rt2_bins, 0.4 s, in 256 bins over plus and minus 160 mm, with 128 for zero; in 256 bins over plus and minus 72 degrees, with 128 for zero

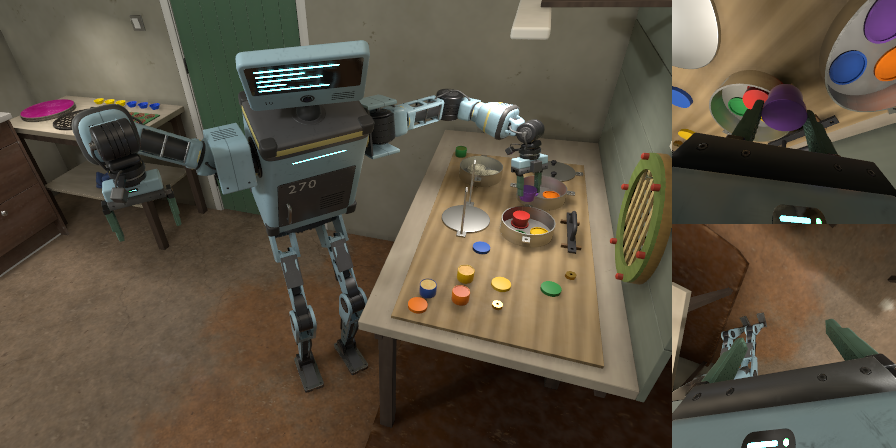R 379 -485 428, 0 0 -100, 0 -100 0, 110. L 300 706 118, 25 -4 -97, 12 99 0, 55. Base. Camera 1280 -378 973, -76 28 -58, 39 92 -7

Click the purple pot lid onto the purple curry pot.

0 128 128 128 128 128 128 0 81 181 128 127 128 157 150 128 128 128
